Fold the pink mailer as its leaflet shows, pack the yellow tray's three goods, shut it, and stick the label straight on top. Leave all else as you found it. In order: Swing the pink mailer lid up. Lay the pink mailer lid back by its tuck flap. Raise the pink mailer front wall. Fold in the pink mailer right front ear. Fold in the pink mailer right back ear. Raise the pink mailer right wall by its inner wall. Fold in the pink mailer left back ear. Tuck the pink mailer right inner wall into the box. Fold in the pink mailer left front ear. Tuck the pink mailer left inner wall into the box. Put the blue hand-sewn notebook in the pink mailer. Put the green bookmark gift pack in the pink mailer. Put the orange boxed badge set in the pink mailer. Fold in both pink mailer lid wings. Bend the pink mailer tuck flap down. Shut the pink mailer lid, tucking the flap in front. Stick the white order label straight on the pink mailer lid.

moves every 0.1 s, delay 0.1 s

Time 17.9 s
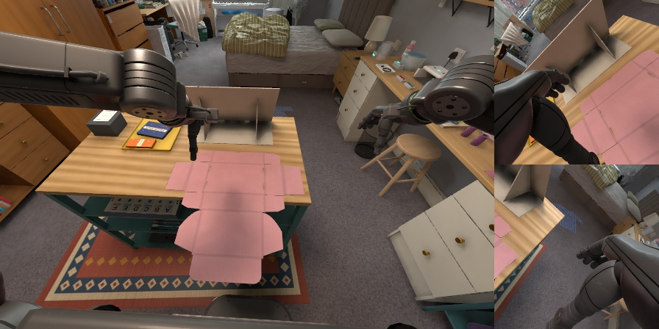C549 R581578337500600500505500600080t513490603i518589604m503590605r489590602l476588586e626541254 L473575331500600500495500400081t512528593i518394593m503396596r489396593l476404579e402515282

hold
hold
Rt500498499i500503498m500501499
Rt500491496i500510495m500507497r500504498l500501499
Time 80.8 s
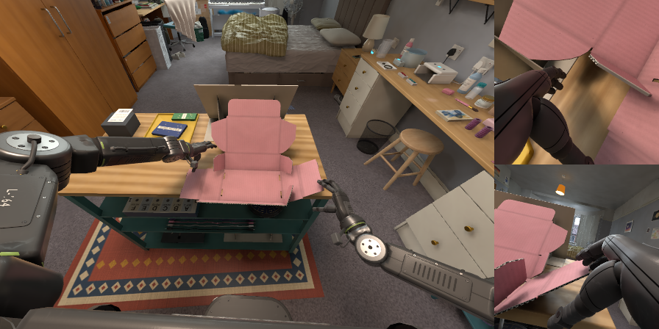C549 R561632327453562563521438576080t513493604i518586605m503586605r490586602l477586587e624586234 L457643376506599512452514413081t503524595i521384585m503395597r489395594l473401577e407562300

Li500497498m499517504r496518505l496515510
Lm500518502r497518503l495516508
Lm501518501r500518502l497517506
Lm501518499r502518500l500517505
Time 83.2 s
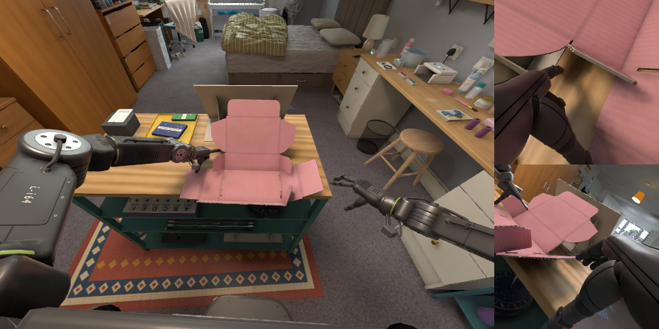C549 R578629325461586533458452577080t513493604i518586605m503586605r490587602l477586587e630563236 L458650376503600506444507418078t503515600i522379581m505469556r493476557l485478568e413564303

R499510497495510494500 Lr500497496
R494512497496513497500 Lr500497496l501499495
R489517497496516499500e497525492 Lr499496497l501499495
R484522497496518499500e493539490 Lt510495503r499497498l501499495
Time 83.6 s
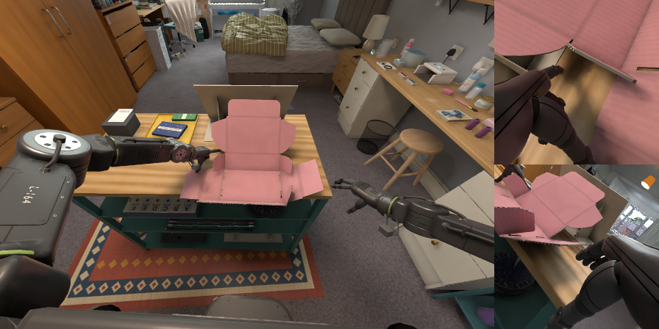C549 R580633324471591529460461583080t513493604i518586605m503586605r490587602l477586587e630563236 L458649376503600506443507418078t503513600i522379581m505466554r492472552l485477562e413564303

R480528498497515499500e490547492 Ll501499495
R477531500498510499500 Ll500498496
R481525501 Ll500498496
R487515501 Ll500498496
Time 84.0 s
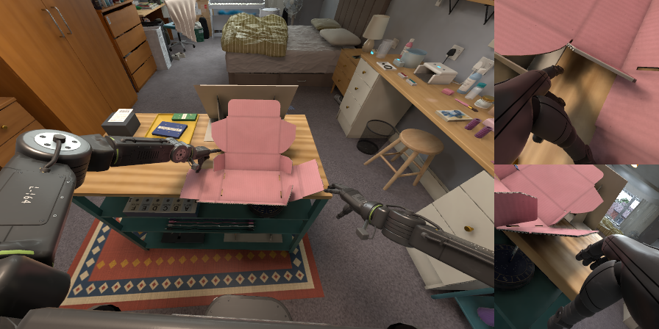C549 R574641324477593530474465590080t513493604i518586605m503586605r490587602l477586587e628576234 L458649376503600507443507418077t504513600i522379581m505466554r492469550l485476556e413563303

Lt509496503l500498496
Ll500498496
Ll500497496
Ll500497497
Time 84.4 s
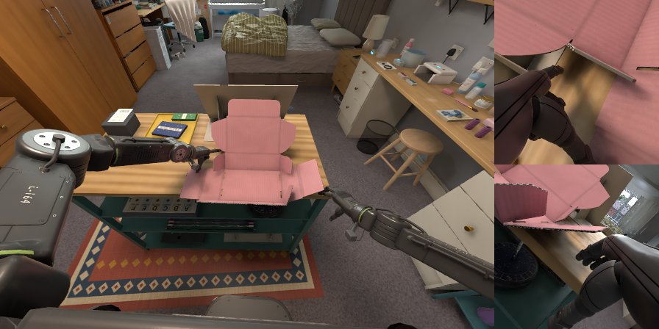C549 R571645324478593530476465590080t513493604i518586605m503586605r490587602l477586587e626582234 L458649376503600506443507418077t504513600i522379581m505466554r492469550l484473551e413563303

R498497499 L501506498501501498500l500497497
R493490500501501501500 L501508497501504498500l499497497
R487485500502502503500 L500508496501506498500
R481483500504503506500
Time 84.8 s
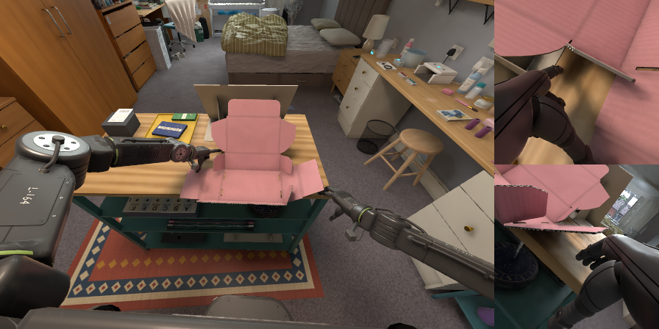C549 R571644324478593530476465590080t513493604i518586605m503586605r490587602l477586587e626582234 L458649376503600506442507419078t503513600i522379581m505466554r492469550l483470547e412565303

R477485500505504508500 L499507497501503498500
R475487500507506510500
R474488500507507511500
R474489501508508512500
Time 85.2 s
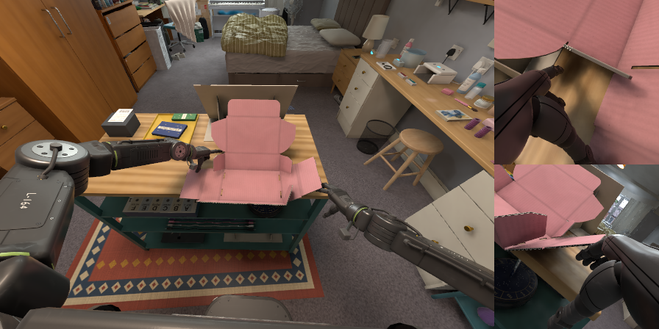C549 R564639325472589536483459589080t513493604i518586605m503586605r490587602l477586587e624586232 L458649376503600506438507422078t505513600i522379581m505466554r492469550l482468546e411568302

R474491501508508513500
R474493501509508513500
R473494501509508513500
R472494501509508513500
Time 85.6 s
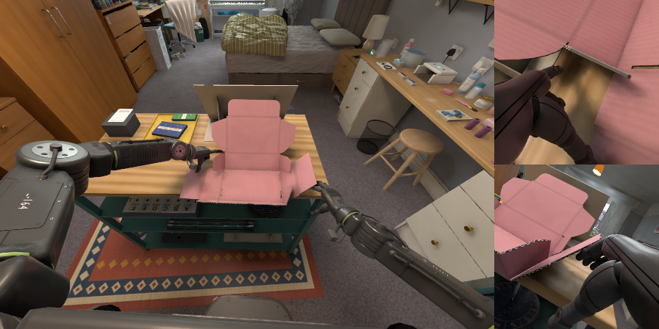C549 R555636326464581546497449586080t513493604i517586605m503586605r490587602l477586587e616599226 L458649376504600506438507422078t505513600i522379581m505466554r492469550l482468546e411568302

R472495501508508513500
R472495501508507511500
R472496501507507510500
R472496502506506509500e454528488
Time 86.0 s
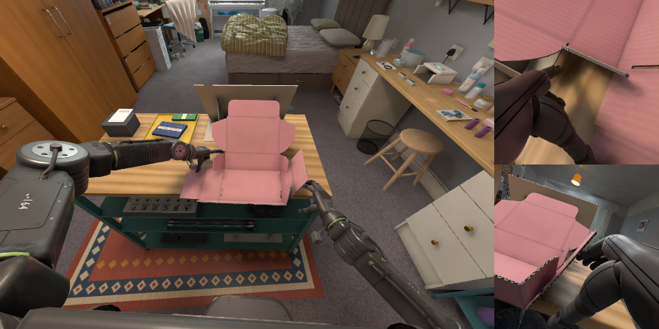C549 R547634326457570557512442581080t513493604i517586605m503586605r490587602l477586587e602613219 L458649376504600506438507422078t505513600i522379581m505466554r492469550l482468546e411568302

R475497502505505508500e459522491 L500508496502501498500
R483498501i501499500 L502508495502506498500
R490499500 L503508493501510498500
R496500500501500501500 L503508492501513498500
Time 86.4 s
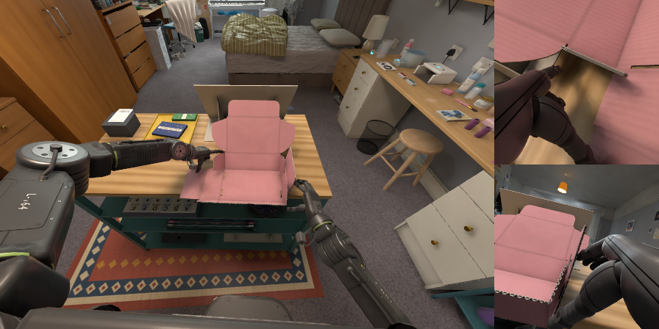C549 R539632327455563563522439576080t513493604i517586605m503586605r490587602l477586587e589621216 L458650376504600506437507423078t505513600i522379581m505466554r492469550l482468546e411569302

R498500502i501500500 L503508491501515497500
R498499508498499500500 L503507491501515497500
R497498514497498499500 L503507491501515497500
R496498519495497499500 L503507491501515497500
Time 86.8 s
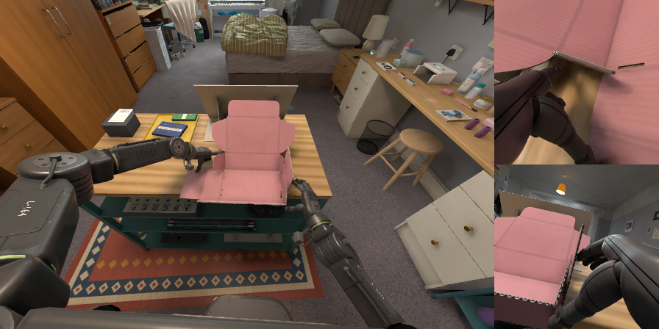C549 R538632328454562564523439576080t513493604i518586605m503586605r490587602l477586587e588622216 L460650375504600505425506434078t505513600i522379581m505466554r492469550l482468546e410574300

R496498520495497499500 L503508491501515498500
R496498520495497499500 L502508490501515497500
R496498518496497499500 L502508490501515497500i502500500
R497498512497498499500t500502501 L502508490501516497500i504500499
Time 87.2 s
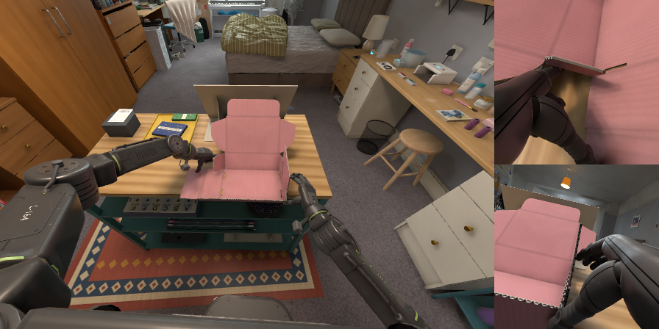C549 R537632334453566559520443580080t513491604i518585605m503586605r490587602l477586587e593620226 L460650373505600504416506447077t506513600i521380582m505466554r492469550l482468546e411577299

Rt500503501 L502508491501514498500i506499498
Rt500501500i501499500m500499500r500499500 Li508498496
Rt501508502i500495501m500497500r500494500l500495502 Li508498496
Rt501515503i500491502m500495501r500493500 Li507498496
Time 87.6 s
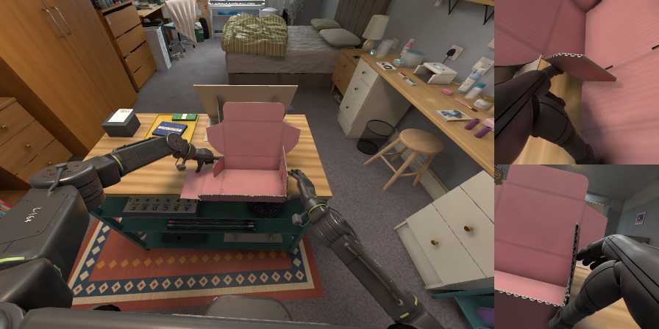C549 R536632336452568556518445581080t512490604i518585605m503586605r490586602l477586587e595619231 L461649371506600504409507460077t506513600i523380581m505466554r492469550l482468546e412579299

Rl500496502 L500508496500502497500
Rt501507502i500495501m500499500
Ri500495500m500498500r500496500l500497502
Rt500501501i500496500
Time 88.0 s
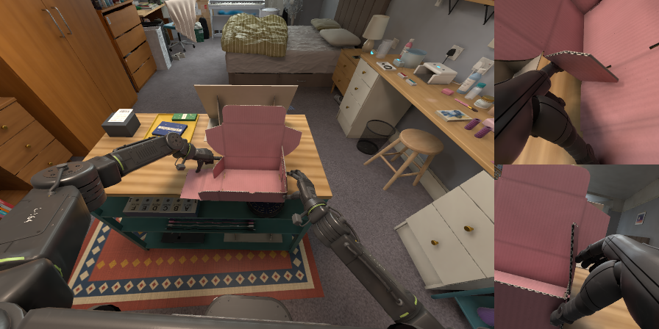C549 R536631336452567556518445581070t512499606i517581606m503582606r490580602l477581589e595619231 L461649371506600503408507461078t506513601i526379580m505466554r492469550l482468546e412580299

Rt500499500i501498500m500499500
Rt500499500i501499500
R497500503t500498500l500499500
R494500507499498499500
R489501508497497498500t500499500i501500500 L500508496
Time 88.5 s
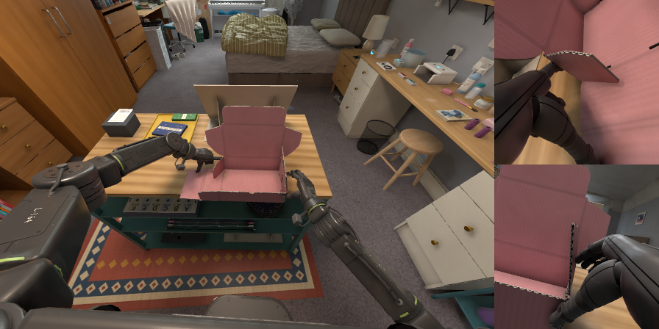C549 R536631337452567556518445581071t512496605i517580606m503581606r490576602l477577591e595619231 L461649371506600503408507461078t506513601i527379579m505466554r492469550l482468546e412580299

R486501507496495496500t501500500
R485502505494493492500t501501500
R486502504493490487500
R488503503492489483500
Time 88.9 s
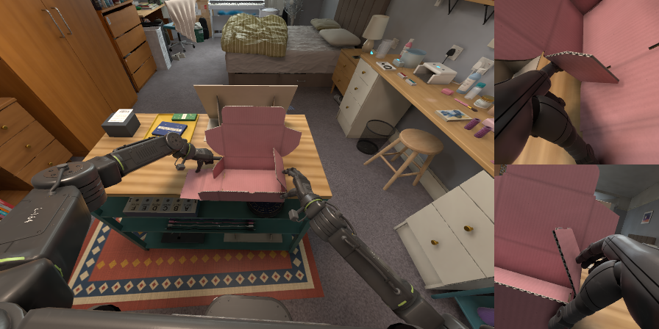C549 R533632339453571552513447584076t512492604i516581605m503581606r490576602l477577591e597618237 L461649371506600503408507461078t506513600i526379579m505466554r492469550l482468546e412580299

R490504503491488481500t501502501e522473541
R491505502491489480500e517474540
R492506502491489480500
R494506501493492484500
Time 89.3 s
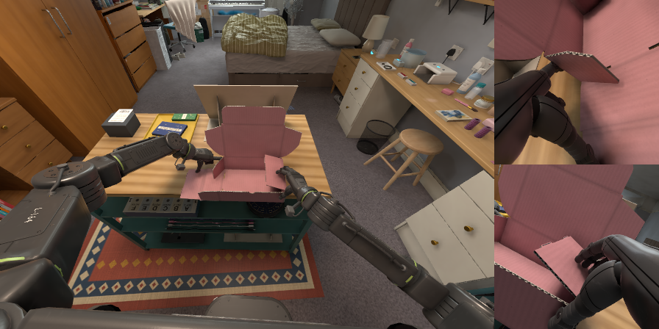C549 R530633339462583540494454589077t512492604i517581605m503583605r490576602l477577591e603611249 L461650371506600503408507461078t506513600i527379579m505466554r492469550l482468546e412580299

hold
Rr500498501
hold
hold
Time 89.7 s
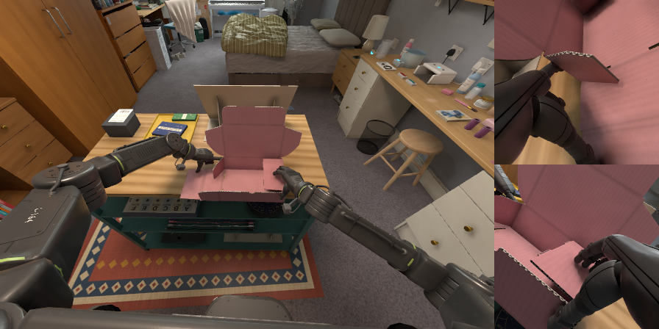C549 R530634339472590534482460590076t513492604i518580606m503583605r489578601l477577591e605607256 L461650371506600503408507461078t506513601i526379579m505466554r492469550l482468546e412580299

Rm500499500
R498503501498499500500t500503501i500499500m500498500
R497500504494497495500t500516503i499492501m500495500
R496496507489496490500t500517503
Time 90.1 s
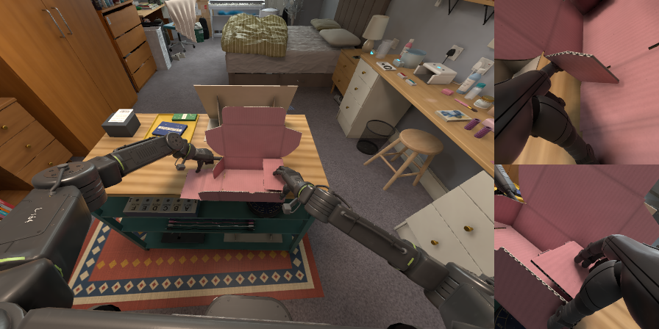C549 R529634339472590534482460590076t513493604i518580606m503582605r489578602l477577591e605607256 L461650371506600503408507461078t506513600i527379579m505466554r492469550l482468546e412580299

R495493509485494485500t500518502i500493500m500495500
R495491508483493482500i500496499m500495500r500497500l500499501
R495491506483492481500t500514501i500496500r500497500
R496491504483490482500t500514499i500495500m500494500r500496500l500497501
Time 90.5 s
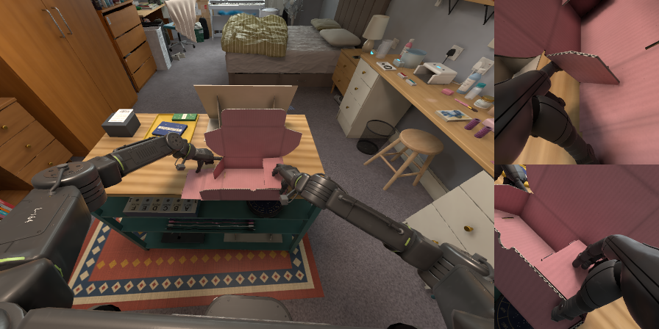C549 R529633341483596521473475593059t513504606i517571606m503579605r489576602l476577591e603602266 L461650371506600503408507461078t507513601i527379579m505466554r492469550l482468546e412580299

R498492503484487485500t500515499i500495500m501493500r500496500l500496501
R500492503485483488500t500514498i500494499
R502493502486480491500t500514497i500493499m500494500r500495500l500496500
R503494502488478493500t500511496m500495500r500499500
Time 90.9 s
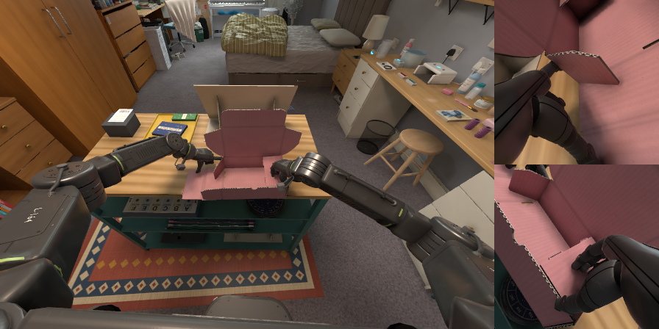C549 R529630342499600503459497591041t514515606i517566606m504572605r489572602l476573592e601596276 L461650371506600503408507461078t508513601i527378579m505466554r492469550l482468546e412580299

R504496501492477495500t499494499i501500500m500494500r500494500l500495500
R505498501496476498500t499485500i501509500m500501500r500501500l500502500
R505500500499477500500t499479501i500517500m500509500r500507500l500508499
Rt499484500i500520499m500512500r500511500l500510498
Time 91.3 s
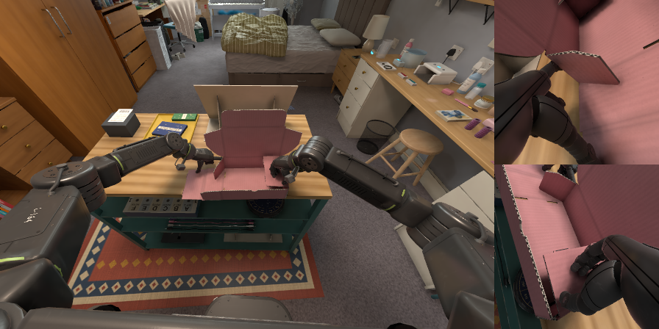C549 R530629342506600493437509577036t513517604i518564605m504567605r489567602l476569592e600591280 L461650370506600503408507461078t508513601i527378578m505466554r492469550l482468546e412580298

R501501500500492501500t500490500i500517498
Ri500511498
Ri500501500l500502499
Ri500494501
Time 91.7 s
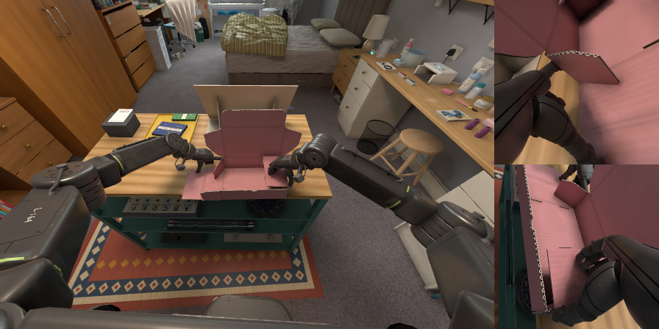C549 R531629342506600494427509568067t513501604i518585604m504577605r489578602l477577591e601590280 L461650370506600503408507461078t508513601i527378578m505466554r492469550l482468546e412580299

Ri500492502
R499500500m500502501 L499500500500500500500
hold
Rm500502501 Li494501503
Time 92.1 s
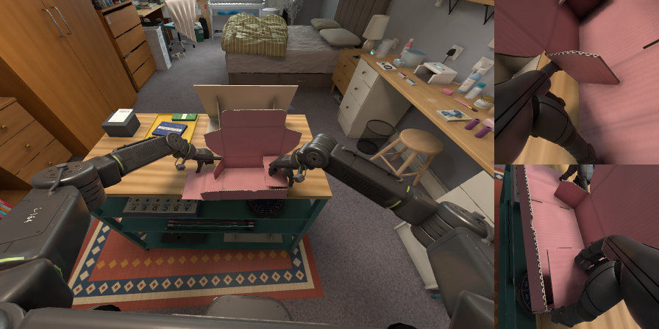C549 R531629342506600494427508568065t513501604i518579605m504577605r489578602l477577591e601590280 L461649370505600503408506461078t508513601i528378578m505466554r492469550l482468546e412579299

Lt507496502i488504506
Rm499503500 Lt510495502i486504506
Lt512495502i493504504
Lt512495502i502500500
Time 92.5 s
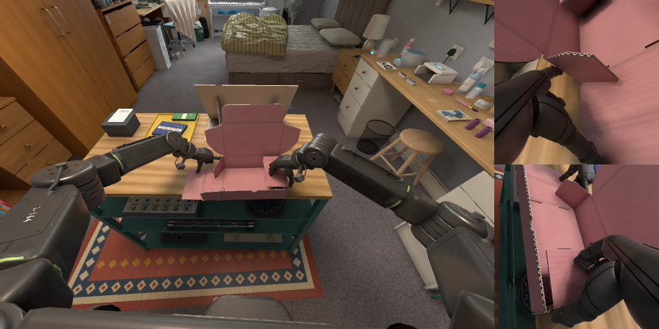C549 R531629341506600494427509568065t513501604i518578606m503578606r489578602l477577591e602590280 L461649370505600503408506461076t512512602i518381583m505466554r492469550l482468546e412579298

Rm500502500 Lt511495501i506498498
Lt511494501i506497497
R500500499500501500500 L501505496500500498500t511494501
R500500499500503500500 L501509494501500497500t509494501
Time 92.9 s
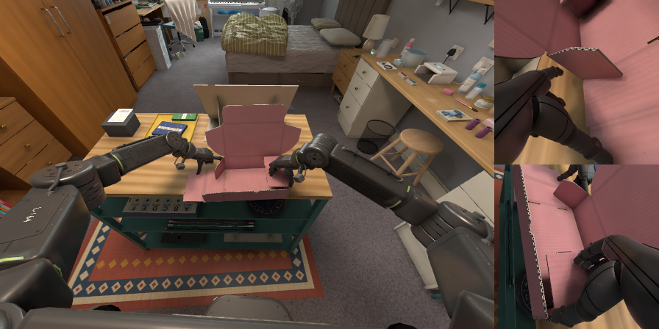C549 R531629341506600494427509568065t513501604i518578606m503579605r489578602l477577591e602590280 L461649370505600503408506461076t522511602i521380582m505466554r492469550l482468546e412579298

R500500499500500500500m501501500 L500511494501500496500t507493501
R502501499501491501500 L499512494
R503502500502483502500m501499500
R505502501503478504500
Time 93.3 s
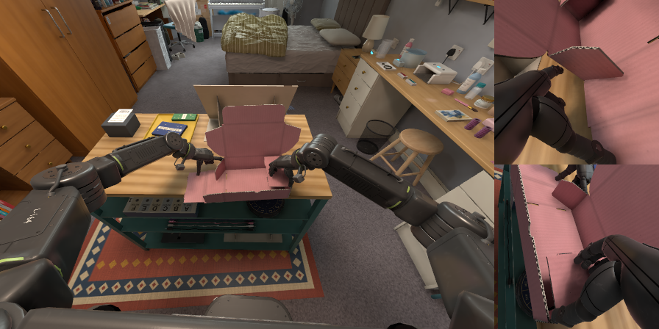C549 R531629342506600494427508567066t513501604i518578606m503580605r489578602l477577591e601590280 L461649370507600503408508462078t523513601i522379581m505466554r492469550l482468546e412580298

R505503502504476505500m500498500 L498512496501499497500
R505503503504476507500m500498500
R504503505503476508500m500498500
R504503507503476509500m500498500
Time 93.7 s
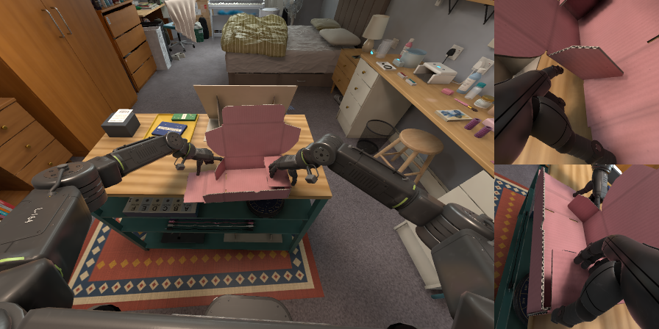C549 R532629342502600498413503550066t513501604i518578606m504580605r489578602l477577591e603589279 L461649370506600503408507462078t523513601i522379581m505466554r492469550l482468546e412580299

R504504507503476510500
R503505507503476510500
R501507507503478509500
R497511506502481508500m500499501
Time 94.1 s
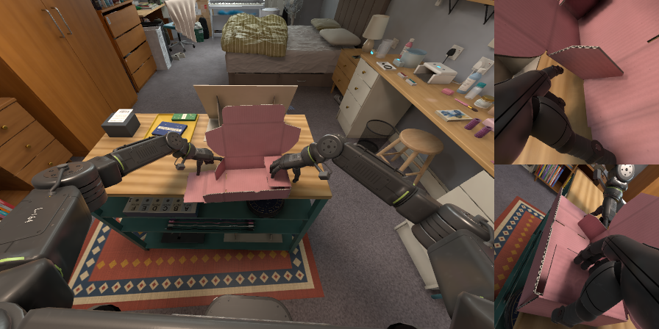C549 R534631344490600501403490521065t513501604i518578606m503578605r489578602l477578591e601591279 L461649371506600503408507462078t523513601i522379581m505466554r492469550l482468546e412580299

R494511504501486505500
hold
R497504501m500501500
R498502501500499500500
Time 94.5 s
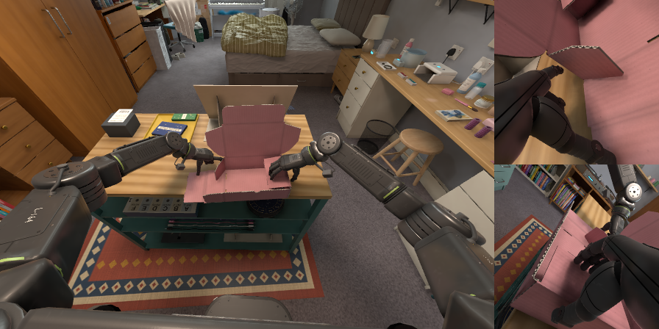C549 R533634346483598500402483503064t513501604i518578606m503577605r489578602l477578591e597593282 L461649370506600503408507462078t523513601i522379581m505466554r492469550l482468546e412580299

hold
R498500500m500501500
R499500501t500505500i500499499m500497500r500497500l500497501
R502503504500498499500t500507500i500497499m500495500r500495500l500495501
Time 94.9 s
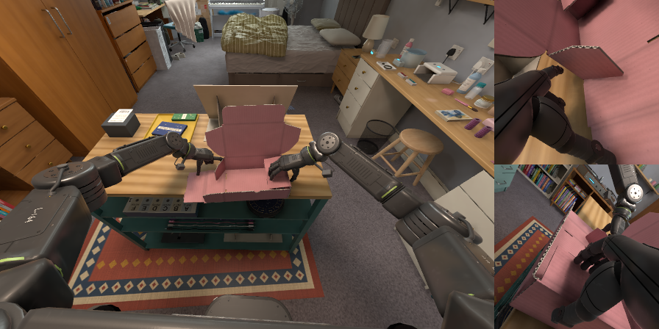C549 R533634346482598500402482502065t513501604i518578606m503578605r489578602l477578591e596593282 L461649371506600503408507462077t523513601i522379581m505466554r492469550l482468546e412580299

R505506507500496499500i500496500r500495500l500495501
R508509510500494499500t500506500i500494500m500495500r500495500l500497500
R509510510500494500500t500506500i500493500m500495500r500495500l499500499e491494511
R509511509500495500500r500495500l499501499e493493510
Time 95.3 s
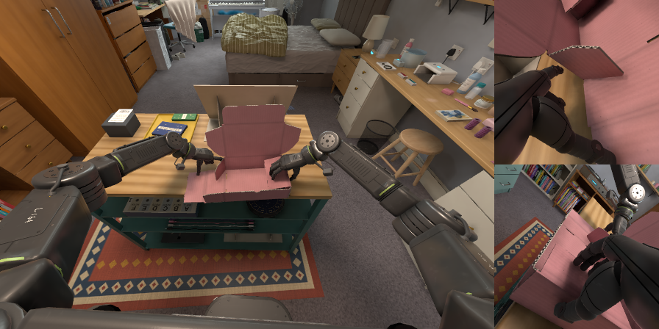C549 R535635348482598500402482499055t513507604i518574605m504576605r489573602l478570593e594593284 L461649371506600503408507462077t523513601i522379581m505466554r492469550l482468546e412580299

R510512507500496499500t500505500i500499500m499500500r500495500l499502498e495493508
R508513505501497498500t500504500m500501500r500499500e495495507
R506513505501498496500t500504500e496494507
R503512505501498492500t500503500l500498499e495491509
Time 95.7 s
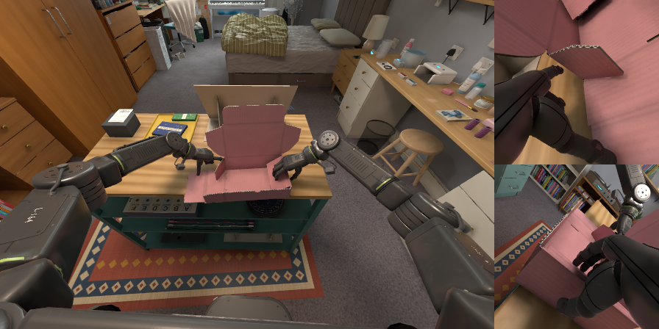C549 R538639350482598499402482493048t513513604i518573605m503575605r490570602l477569592e593591287 L461649371506600503408507462077t524513601i522379581m505466554r492469550l482468546e412580299

R500510506501497489500t500503500r500499500l500495500e492490511
R499508506501496487500t500503500r500499500l500494500e490490512
R498507505501496487500l500494500
R498505504t500502500r500499500l500494500
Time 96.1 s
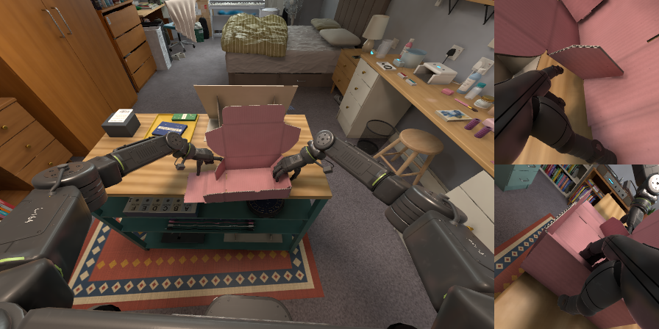C549 R539642352492600500401492490045t513517604i518573605m504575605r490571602l477566592e591588290 L461649371506600503408507462077t524513601i522379581m505466554r492469550l482468546e412580299

Rt499502500l500500501
Rl500501500
R500501500500500499500t500502500
Rt500502500l500501500
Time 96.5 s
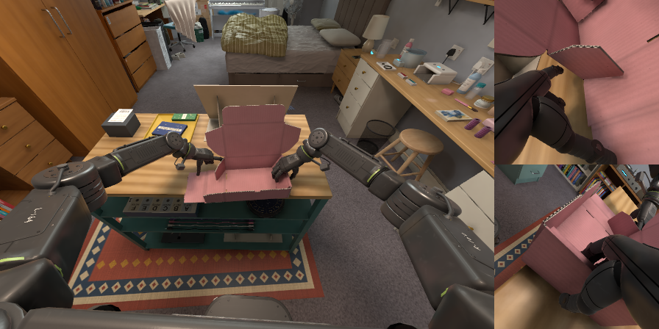C549 R539643353499600500401499488042t512519604i518573605m504575605r490570602l477564592e589587292 L461649371506600503408507462077t524513601i522379581m505466554r492469550l482468546e412580299

Rt500502500
Rt500502500
Rt500502500
Rt500502500l500501500
Rt500502500
Ri500496500m500499500l499504500
Rt501515496i499489500m500495500r500498500
Rt503529487i499480498m500490499r500495500l500502500
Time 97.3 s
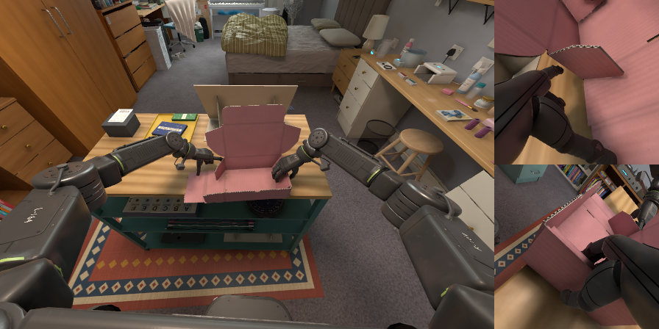C549 R539643353499600500401500488037t513524604i518572605m504575605r490570602l477568592e589587291 L461649370506600503408507462077t524513601i522379581m505466554r492469550l482468546e412580299

Rt505535480i499475496m500487498r500494499l500499500
Rm500491498r500494499
Rt504528482i500476493m500491498r500494499
Rt504528483i499475493m500491498l500499500 L498511495
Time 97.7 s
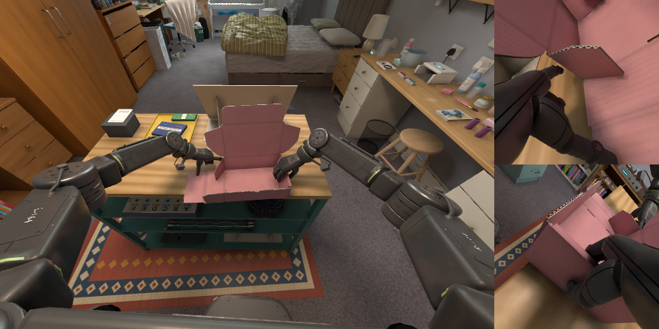C549 R539644353500600500401500488016t514536600i518565605m504565604r490564601l477568592e588587291 L461649370506600503408506462078t524514601i522379581m505466554r492469550l482468546e412580298

Ri499476493m500491498r500495500l500498500
Rt504529482m500494499r500496500
Ri500482494m500495499r500496500
Rr500496500l500498500
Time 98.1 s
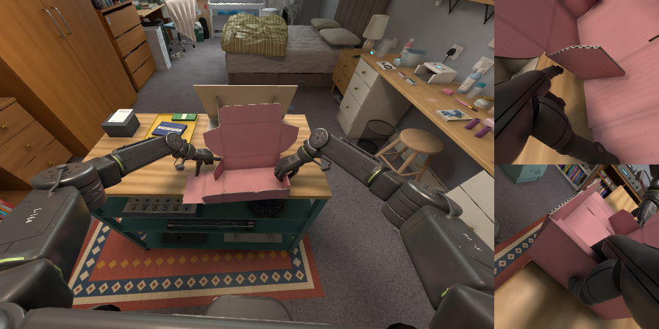C549 R539644353500600500401500488004t514541599i517557604m504558603r490558601l477566592e589587291 L461650370506600503408507462081t525517599i522379581m505466554r492469550l482468546e412580298

Rt504526483i500481494m500495499r500496500
hold
R496502500t502520489i500485495m500497499l500499500
R497507500t501514493i499489497m500499500
R498511500500500501500t500510496i499492498m500501500r500498500
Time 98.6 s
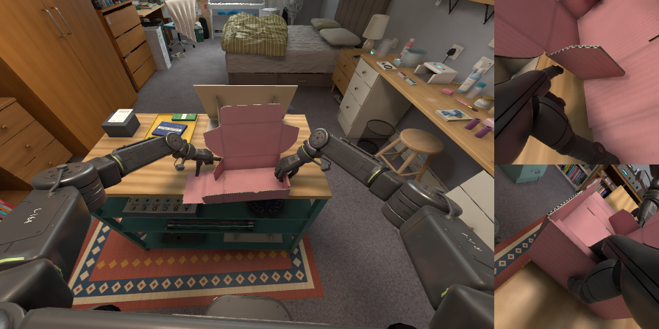C549 R539644353500600500401500488004t514540601i518557604m504557603r490557602l477564592e589587291 L461650370506600503408507462081t525517599i522379581m505466554r492469550l482468546e412580298

R499514500500500502500t499507498i499494499m500502501r500499500
R500518500t499504499i500496499
R501519500499500502500t499503499m500502501
R501515500t499504498m499500500
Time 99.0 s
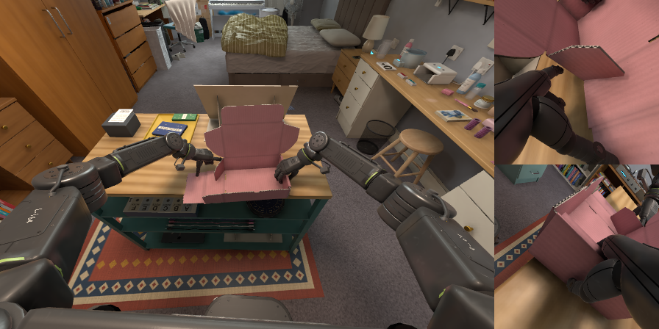C549 R540648353498600500401498488006t513539602i517557605m504559604r490557602l477564592e588588291 L461650370506600503408507462081t525516599i522379581m505466554r492469550l482468546e412580299

Rt499503499i500496500
Ri500497500
Rt501504498i500496499
Rt501504498i500496499m501500500
